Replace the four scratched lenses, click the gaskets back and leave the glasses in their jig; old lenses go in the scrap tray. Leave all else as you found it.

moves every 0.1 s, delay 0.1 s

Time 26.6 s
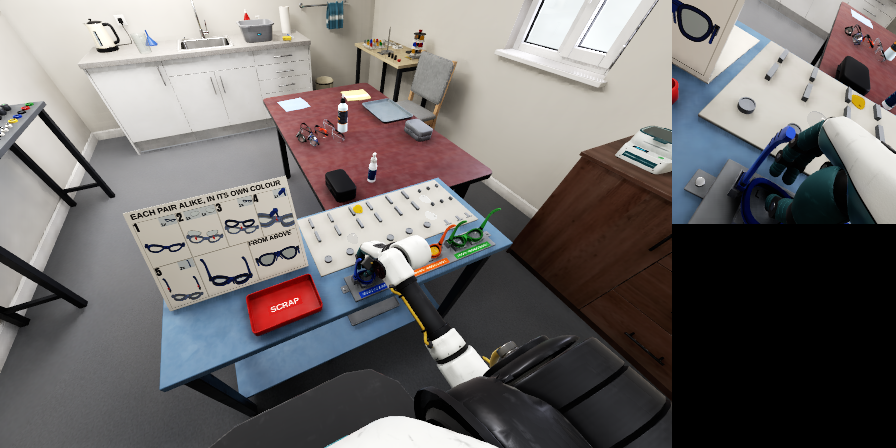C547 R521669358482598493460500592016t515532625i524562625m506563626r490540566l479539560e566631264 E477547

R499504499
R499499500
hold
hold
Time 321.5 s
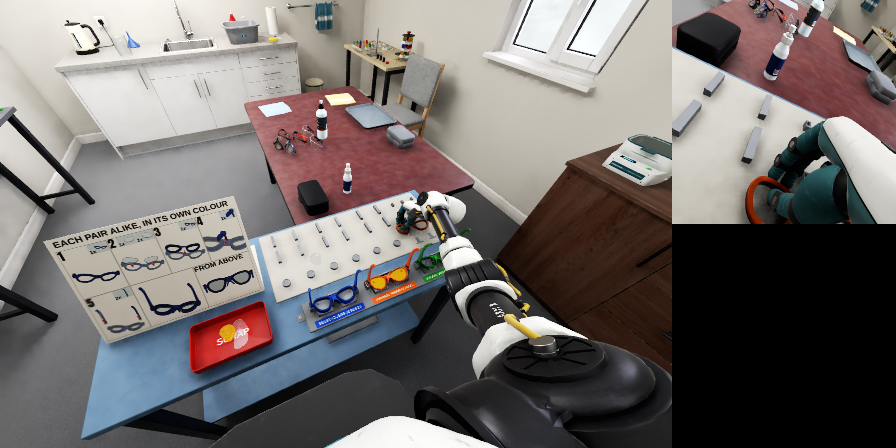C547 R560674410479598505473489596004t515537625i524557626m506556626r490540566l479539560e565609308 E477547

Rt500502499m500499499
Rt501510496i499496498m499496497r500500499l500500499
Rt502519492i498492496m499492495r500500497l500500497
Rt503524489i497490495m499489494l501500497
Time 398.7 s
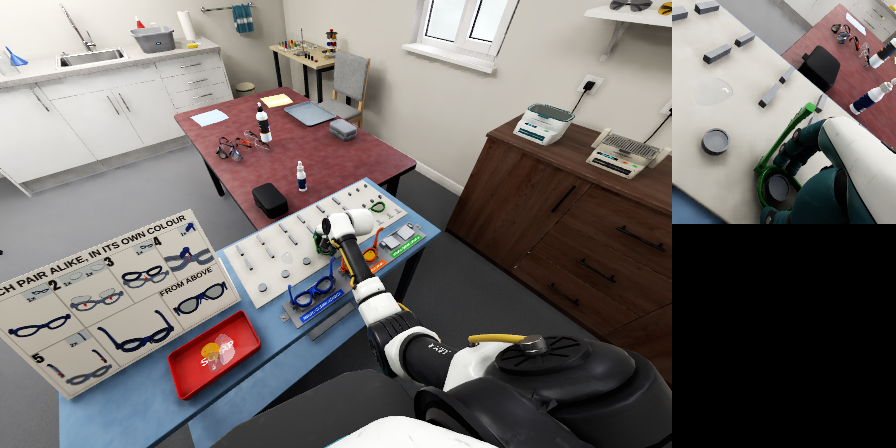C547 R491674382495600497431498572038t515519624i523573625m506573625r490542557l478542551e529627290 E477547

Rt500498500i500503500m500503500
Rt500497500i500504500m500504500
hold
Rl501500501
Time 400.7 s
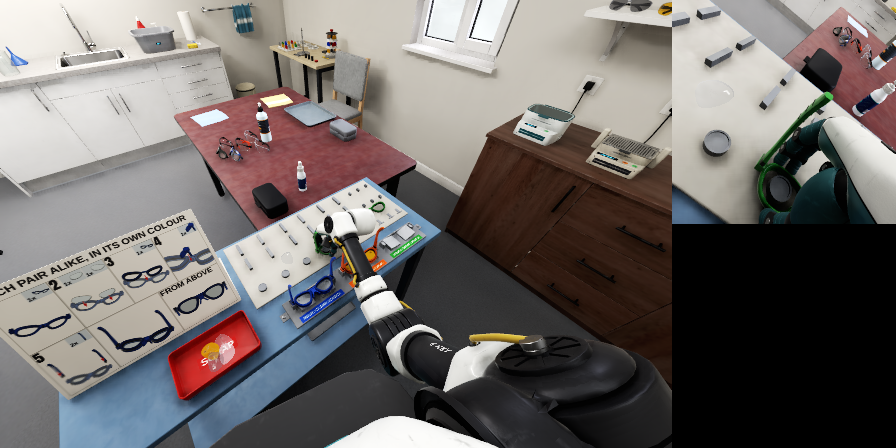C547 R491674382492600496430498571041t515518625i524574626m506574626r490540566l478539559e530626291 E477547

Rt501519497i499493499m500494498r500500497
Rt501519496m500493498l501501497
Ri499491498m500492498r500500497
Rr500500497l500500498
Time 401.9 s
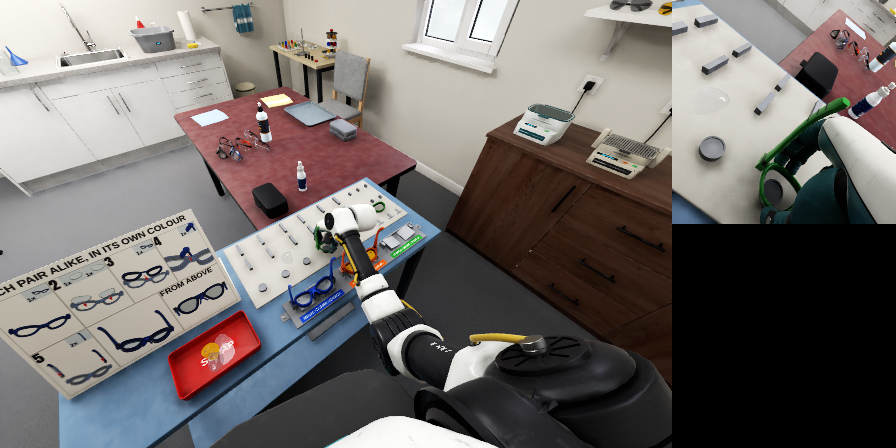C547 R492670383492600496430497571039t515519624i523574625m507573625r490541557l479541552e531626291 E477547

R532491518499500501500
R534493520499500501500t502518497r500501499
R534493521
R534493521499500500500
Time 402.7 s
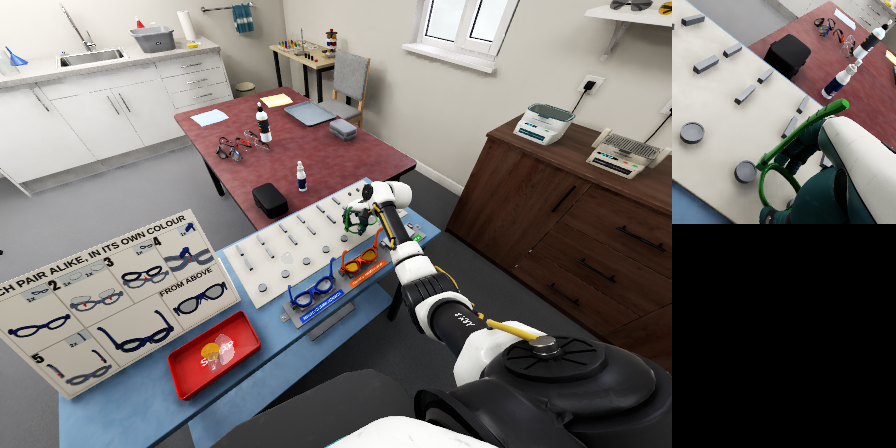C547 R517665398491599493430498571039t515519625i523573625m507573625r490542556l478542551e547616306 E477547

R537493513
R537496502500500500500
R536498489
R533500477
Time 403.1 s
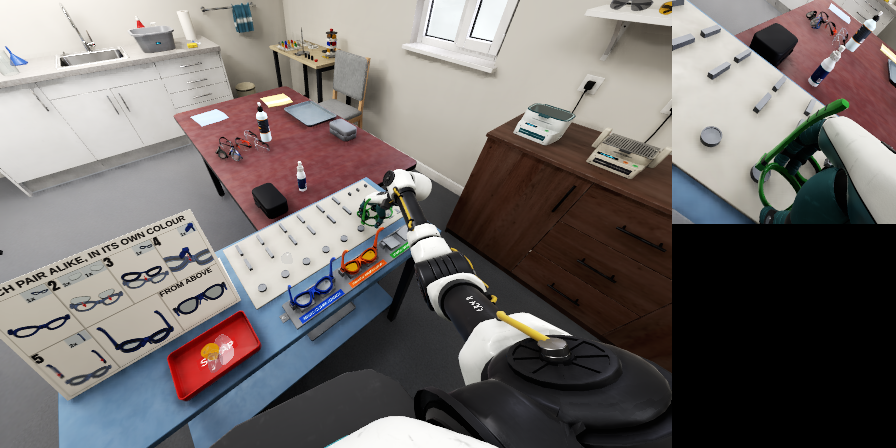C547 R532663404491599492430499571039t515519625i523573625m507573625r490542556l478542551e553609312 E477547

R528501470
R523502468
R518503472
R511507481
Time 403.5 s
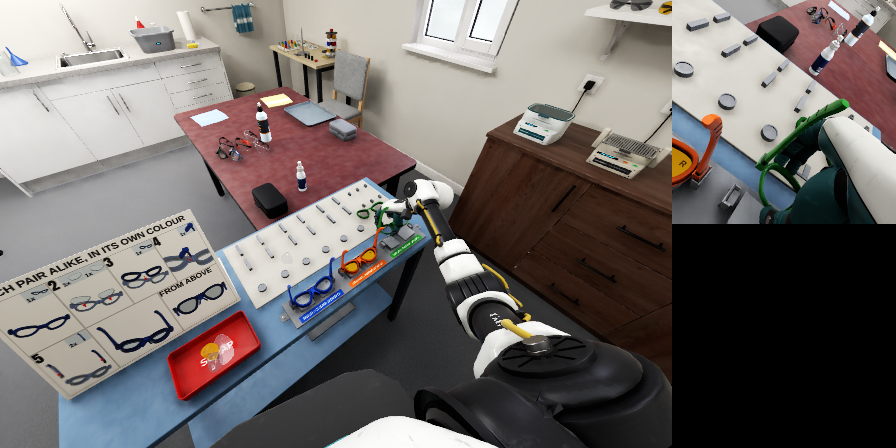C547 R544664394491599492430499571039t515519625i523573625m507573625r490542556l478542551e567613302 E477547

R505508490
R501506496
R500501499
hold
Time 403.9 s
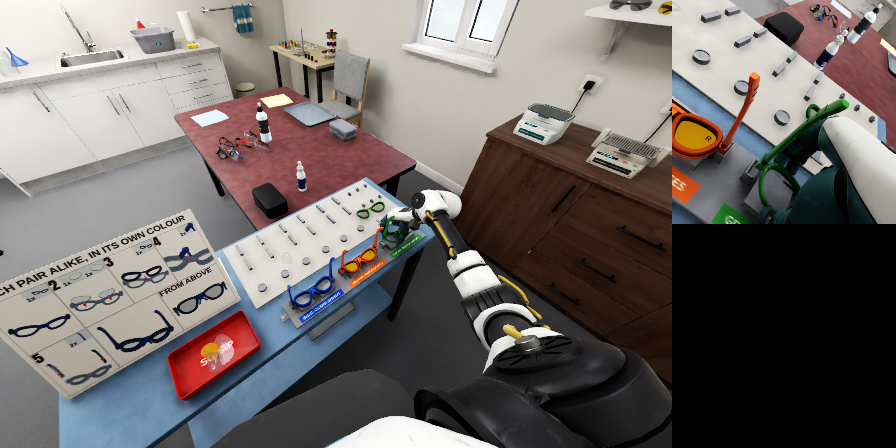C547 R547667389491599492430499571039t515519625i523573625m507573625r490542556l478542551e573614298 E477547

hold
hold
hold
R499501499
R498504499501499498500
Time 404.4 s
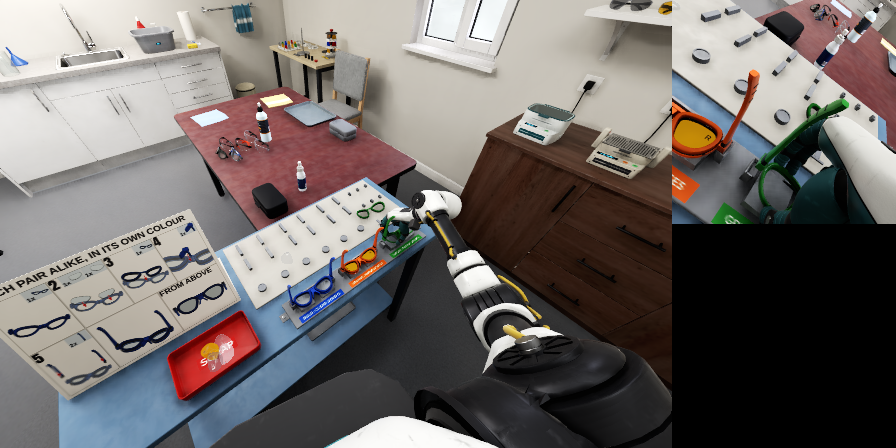C547 R547667389491599492430499571039t515519625i523573625m507573625r490542556l478542551e573614298 E477547

R498506499
R499505499
R500503498
R500500498501500500500
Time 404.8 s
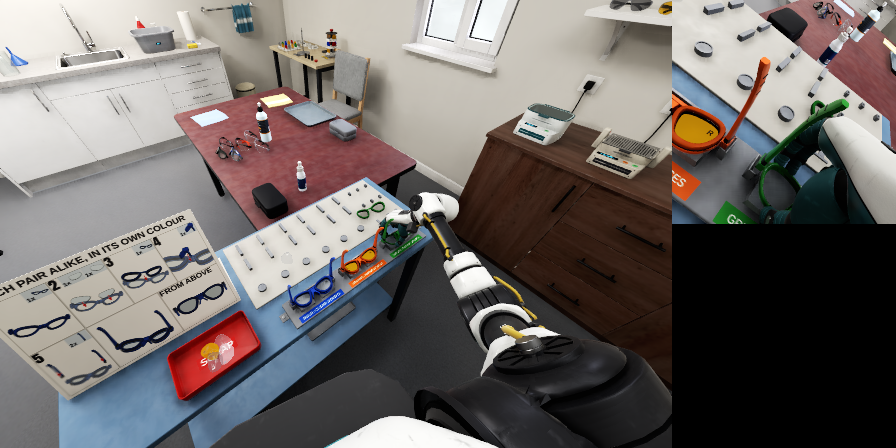C547 R547670389492599493429500571039t515519625i523573625m507573625r490542556l478542551e571615298 E477547

hold
hold
hold
R500499499
R500501499500500499500
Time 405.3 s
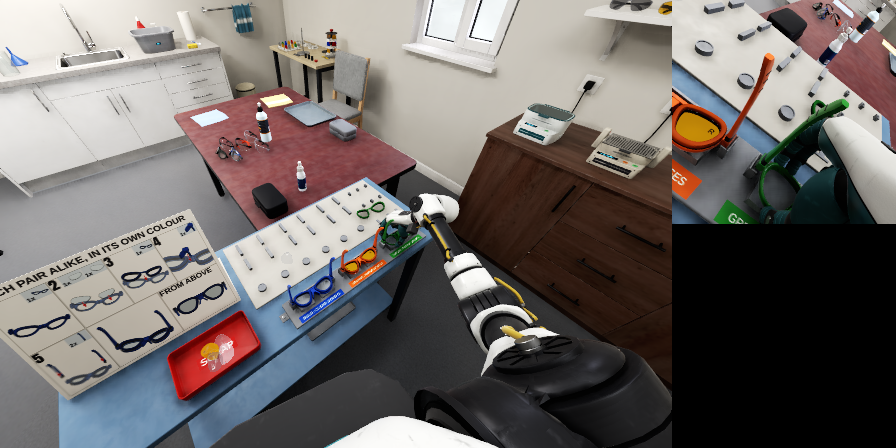C547 R547670389492599493429499571039t515519625i523573625m507573625r490542556l478542551e571615297 E477547

R500502499
R499501499i500492499m499491497r500501500
R499501499
R499501499
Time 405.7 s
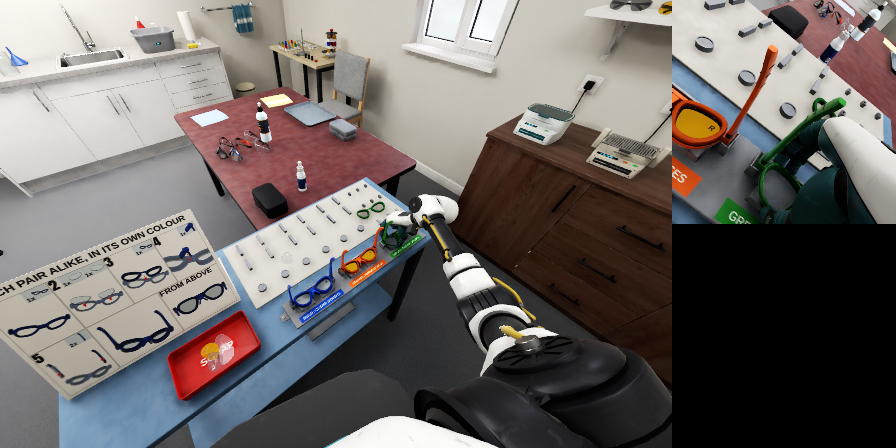C547 R547671389493600493429500571039t516519625i524574625m506573625r490543556l478542551e571615297 E477547

R500502499
R500498499
hold
hold
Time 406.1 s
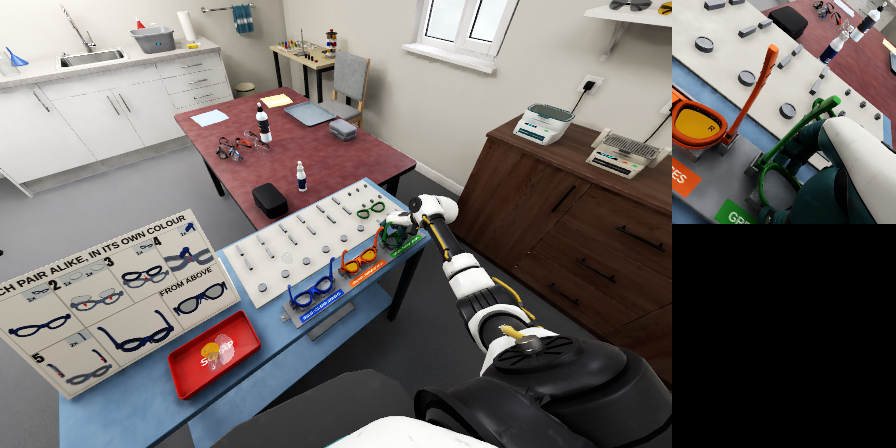C547 R547672390493600494429499571039t516519625i524573625m506573625r490543556l478542551e571615298 E477547

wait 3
Rt500510498i500495499m500495499
Rt500501500i500499500m500499500
Rt500498500i500502500m500502500
Rt500496500i500504500m500504500
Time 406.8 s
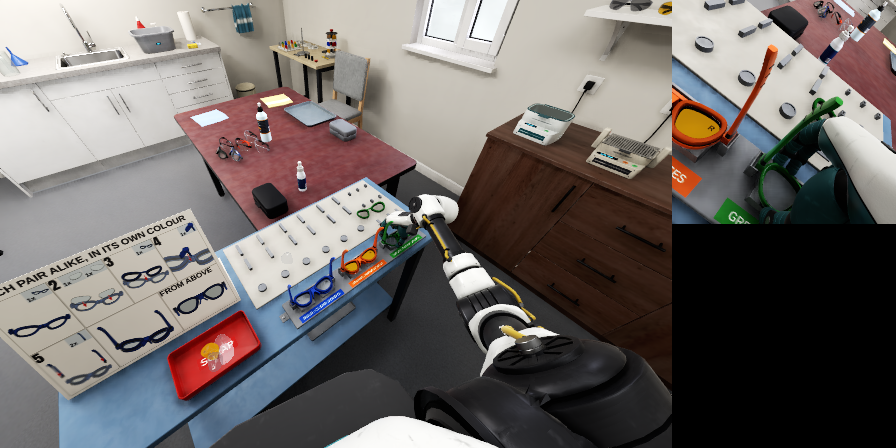C547 R547671389493600494429500571040t516518625i524574625m506573625r490543556l478542551e571615298 E477547

Rt500495500i500506500m500506500r500499502l500499501
Ri500506500m500506500r500497503l500498504
Rt499498500i499503500m500503500r500498506l501497504
Rt499500500i499500500r500500504l501499505
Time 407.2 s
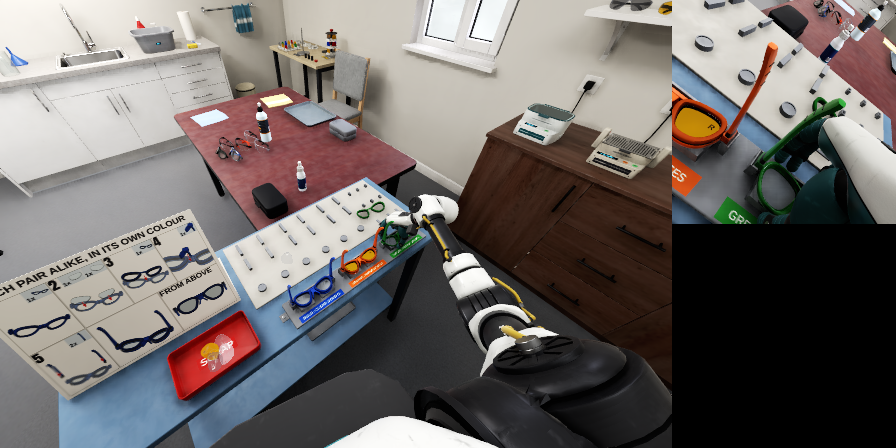C547 R547672389493600493429500571049t516514625i524579625m506578625r490542557l478541551e571615298 E477547

Rr500500503
Ri500499500r500500502l500500503
Rr500500502
Rr500500502l500500502
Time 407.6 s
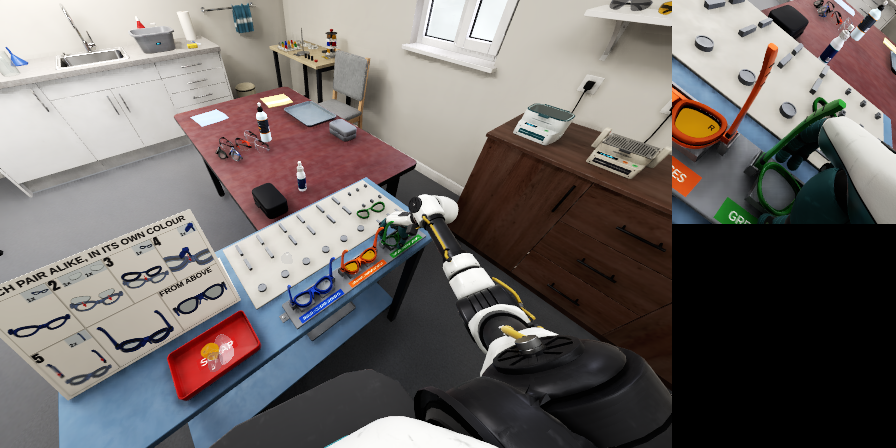C547 R547672389493600493429500571052t515513625i523580625m506580625r490541563l479539557e571615298 E477547

Rr500500502
R499497499
R499491498499500500500r500500502
R499483498499501500500
R500474499500503500500
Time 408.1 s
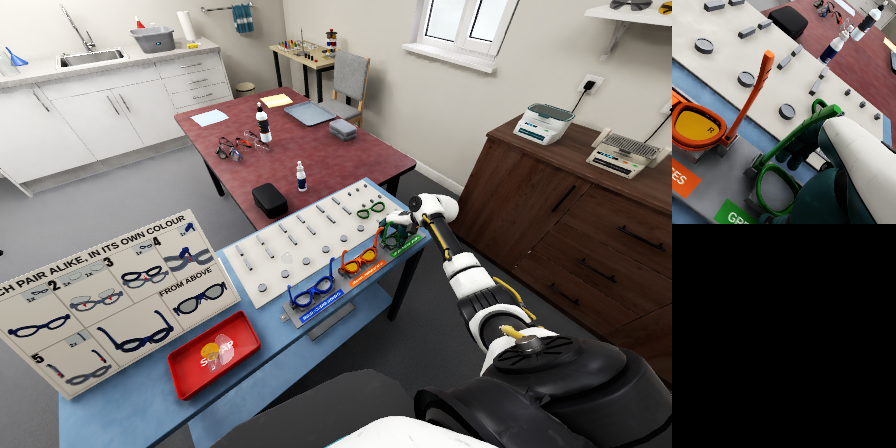C547 R547670389493599493429500571052t515513625i524580625m506580625r490541566l478539559e571615298 E477547

R501467499500507499500
R501458500499512499500
R501452500499516499500
R501448500500518499500
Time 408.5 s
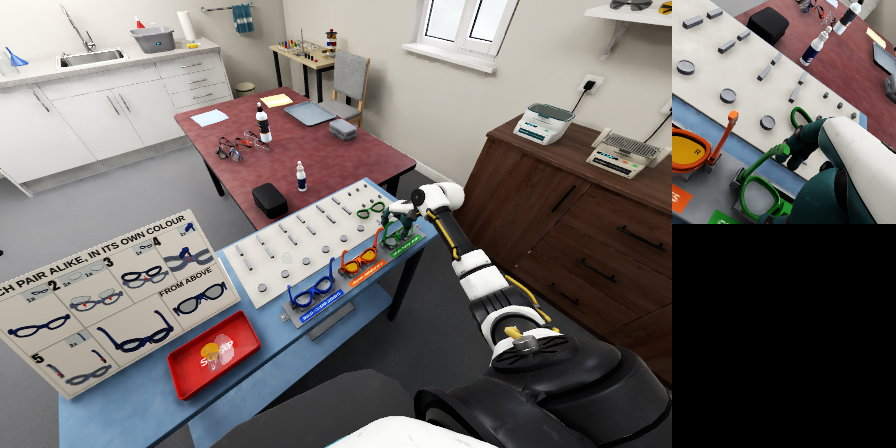C547 R548656390493600493438501579052t515513625i524580625m506580625r490541566l478539559e576614296 E477547

R501447500500518499500
R501447501499518500500
R501447501499518500500
R501447501499519499500
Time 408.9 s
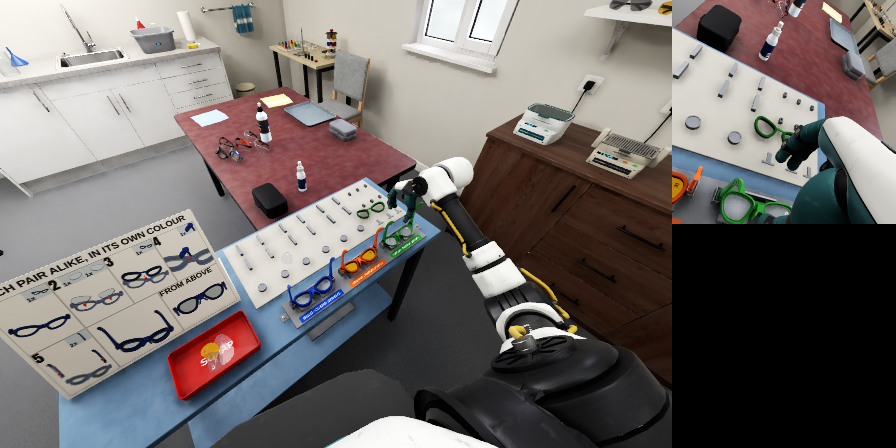C547 R548636390492600495460502592052t515513625i524580625m506580625r490541566l478539559e581610296 E477547

R500447501499518499500
R500448501499518499500
R501452501499516499500
R500462500500513499500
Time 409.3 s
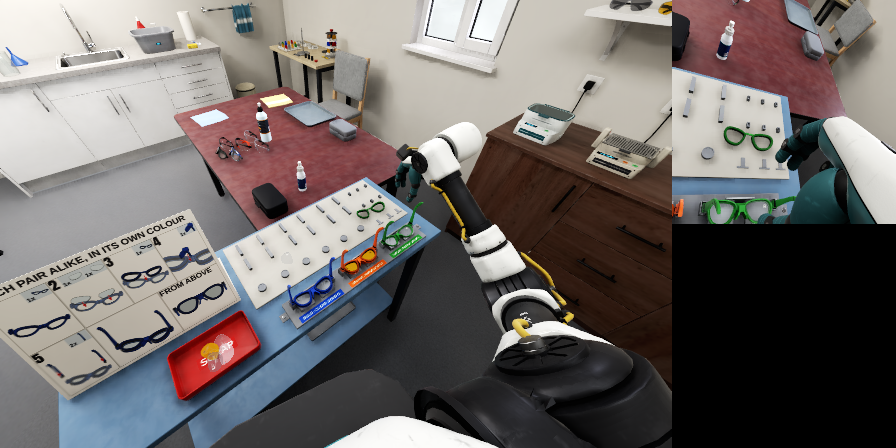C547 R549615391492600496485503599052t515513625i524580625m506580625r490541566l478539559e580606302 E477547

R500472500500509499500
R499485499500505500500
hold
R500498499
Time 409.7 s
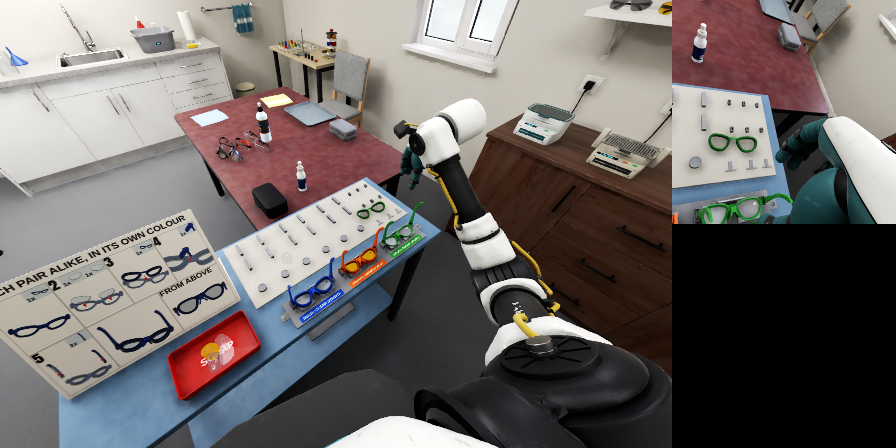C547 R549606391492600496496503600052t515513625i524580625m506580625r490541566l478539559e576604307 E477547

hold
hold
Ri500501501m500499500
Rt500495500i498507501m499489496
Rt500486501i496516501m499474482
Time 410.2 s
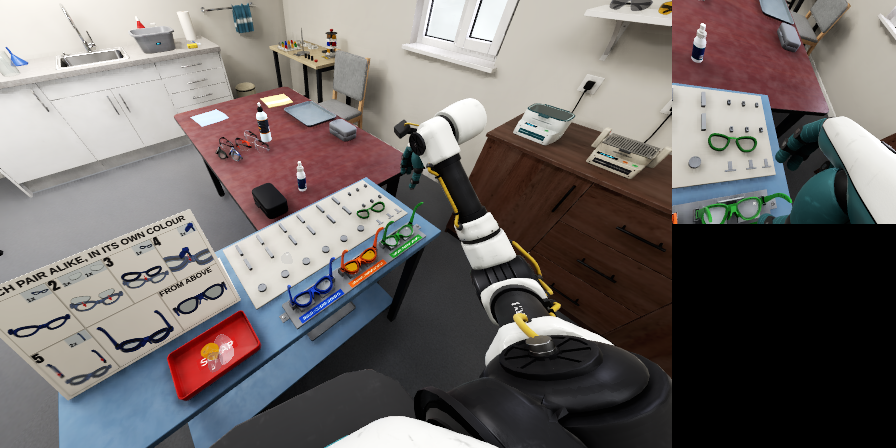C547 R549606391492600496496503600052t515513625i524580625m506580625r490541566l478539559e576604307 E477547

Rt500479499i494521499m499468463
Rt501480498i494518497m501476460
Rm501490470
Rt500494499m501499487
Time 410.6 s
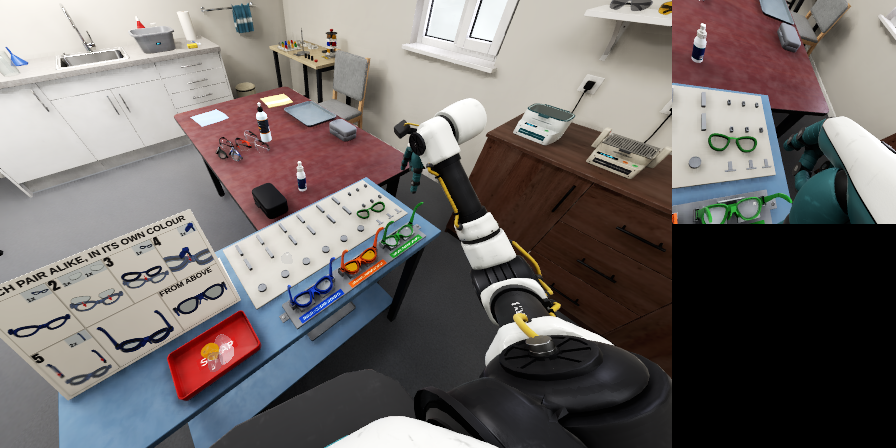C547 R549606391492600496496503600066t515494624i518603625m505546590r490541566l478539559e576604307 E477547

Ri499502499m500499494
Rm500500497
R499497499t500511502i499490501
R499496499t500514502i500488501m500500499
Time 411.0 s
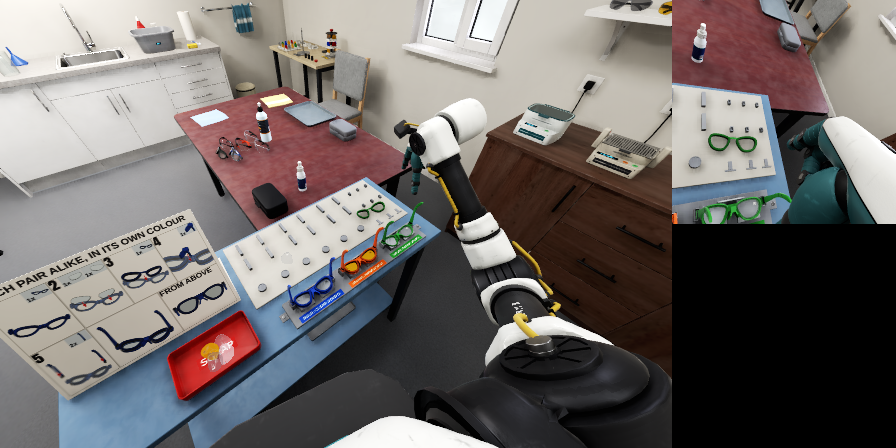C547 R549606391492600496496503600070t515488623i515603625m506544575r490541566l478539559e576604307 E477547

R499496499t500514501i500489499
Ri500490491
Ri500488483
Rt500500497i501490484
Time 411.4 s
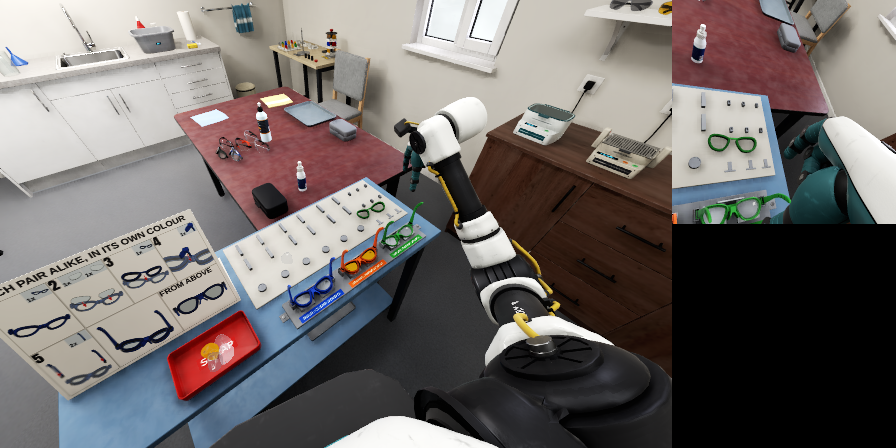C547 R549606391492600496496503600047t515504626i515588623m506544574r490541566l478539559e576604307 E477547

Rt500505493i500497493
Rt500511485i500499497
Rt501511489i500499500 B500501502
Rt501507500i501495497m500500499r500500498l501500499 B500504509
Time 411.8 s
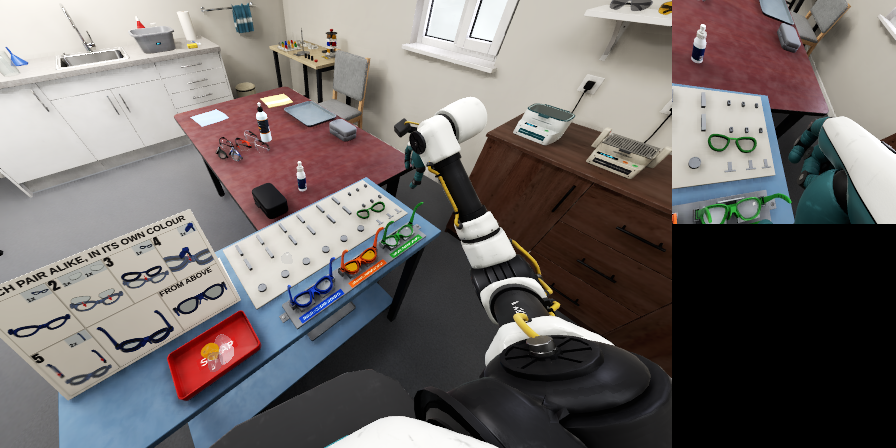C547 R549606391492600496496503600038t516508621i516578609m506544574r490541566l478539559e576604307 E477547

Rt500498502i500500499m500500501r500499500l500500501 B500509520
R497497498500500499500t500500494m500500501 B499514532
Rt499501497i500499500m500500499r500500499l500499500 B499519543
Rt499498497i500501501m500500499r500501500l501500500 B499524553
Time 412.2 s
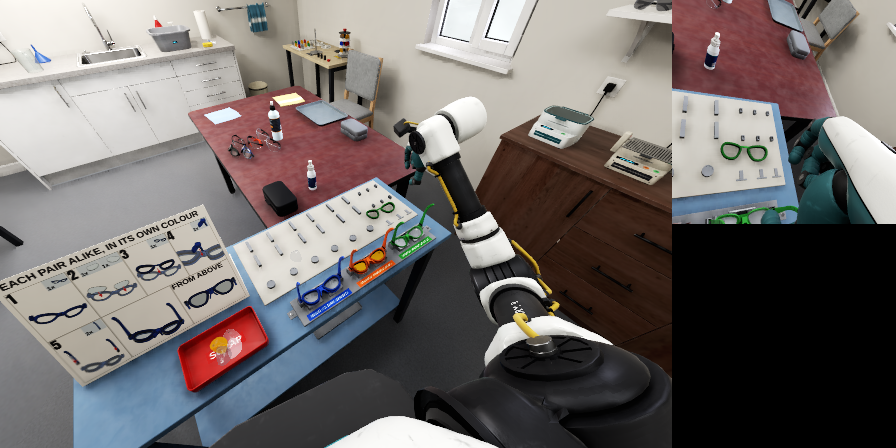C547 R549606391492600496496503600030t516515615i516576607m506544574r490540566l479539559e572604308 E477547

Rt499500500i500499500 B499528561
Rt501500496i500502500m500500501r500500501 B498530567
Rt501501496 B498533573
B497534577
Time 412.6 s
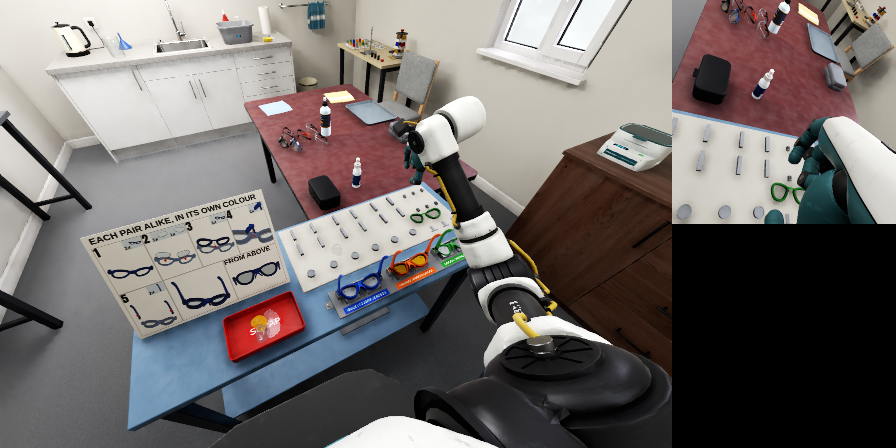C547 R549605391493600496496503600030t516515610i516576607m506544574r490541566l479539560e575604307 E477547

B497535579
B497535580
B497535579
B498533575
